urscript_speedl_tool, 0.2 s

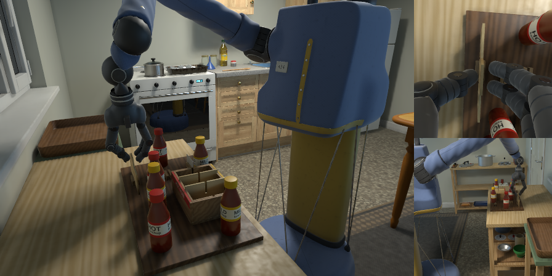R -238 336 777, -4 97 22, 93 -5 36, 14, tips 0 -19 176, 15 17 178, -15 17 178. Base. Camera 443, -1 35 94, 100 3 0

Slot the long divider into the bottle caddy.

speedl(in_tool([-0.003, 0.000, 0.014, 0.00, 0.00, 0.00]), a=5)
rq_move(232)
set_thumb([0.000, 0.000, 0.000])
set_index([0.000, 0.000, 0.000])
set_middle([0.000, 0.000, 0.000])
set_base([0.000, 0.000, 0.00])
